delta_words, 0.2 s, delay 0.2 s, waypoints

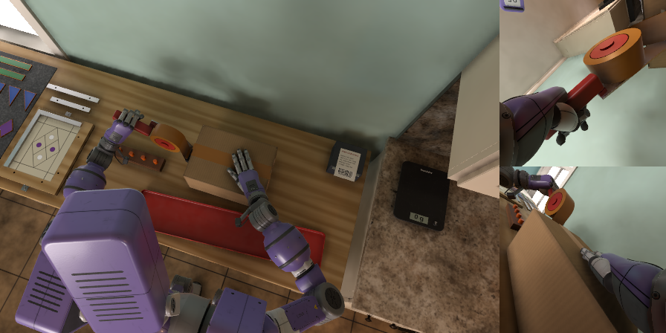R -7 1131 359, -3 92 39, -33 -38 87, 30, tips 57 104 74, 27 144 96, 4 153 101, -18 145 97. L -386 1012 579, 35 -1 94, -54 81 21, 0, tips 38 -74 94, 20 -42 111, 5 -33 73, -9 -26 79. Base. Camera 1219, 1 94 34, 100 -1 0

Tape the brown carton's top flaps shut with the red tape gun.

R right 2 down 8 near 1 tipnear 2 tipright 1 close 3t500499502i499494506m501498501r500500500 L right 3 down 2 away 1 tipnear 1 tipright 2t503482475i500505497m500500496r501504494 B500500500
